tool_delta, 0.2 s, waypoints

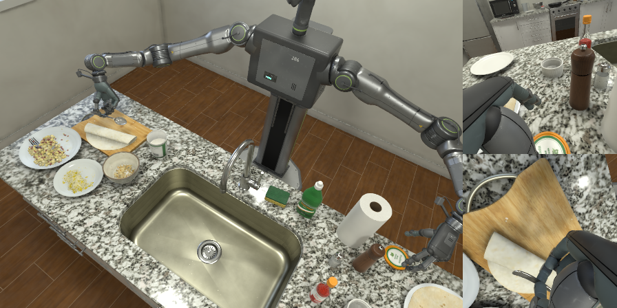R -540 980 1002, -8 45 -89, 39 84 38, 0, tips 21 47 127, 23 60 129, 8 53 75, -12 51 67, -26 49 61. L 726 994 413, -37 92 16, 39 0 92, 114, tips 18 12 147, 28 -122 149, 8 -124 149, -12 -48 78, -25 -46 71. Camera 1090, 6 77 64, 100 -7 0

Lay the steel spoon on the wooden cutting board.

R528545470482510497500t507521491i507476477r499499500l501500500 L500500500t500500500i500499500m500500500l501500499
